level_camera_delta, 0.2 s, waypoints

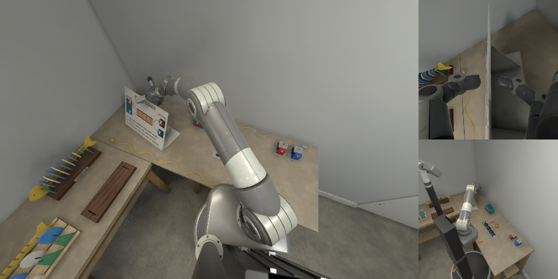R -424 644 692, -79 58 21, 54 49 68, 25, tips 0 -25 158, 30 122 159, 0 23 160, -30 122 159. Base. Camera 1693, 0 85 53, 100 0 0

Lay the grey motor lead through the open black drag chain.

R508478507500499499499t500500500i500503497m500500500r500504496
